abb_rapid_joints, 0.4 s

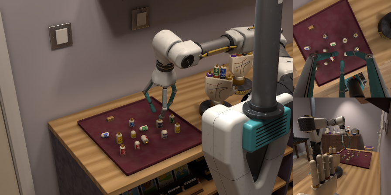R joints 99 42 -87 133 82 -96 -123, 516 -106 115, 21 -7 -98, -83 -54 -14, 30, tips 0 -22 200, 18 11 200, -18 10 200. Torso joints 268. Base. Camera -454 647 873, 71 -51 -49, -58 -81 -1
MoveAbsJ [99.0,42.4,-87.4,132.8,82.3,-96.1,-122.6], vmax, fine, tool0;
g_MoveTo 29.6;
Set_thumb [0.0,-21.6,200.0];
Set_index [18.3,10.9,199.8];
Set_middle [-18.1,10.2,199.6];
Set_torso [268.5];
Set_base [0.0,0.0,0.0];

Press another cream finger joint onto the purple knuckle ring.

MoveAbsJ [98.8,36.0,-92.3,132.2,77.5,-94.1,-151.4], vmax, fine, tool0;
g_MoveTo 29.0;
Set_thumb [0.0,-21.5,200.0];
Set_index [17.6,10.7,199.1];
Set_middle [-17.6,10.1,199.1];
Set_torso [270.0];
Set_base [0.0,-0.1,0.0];
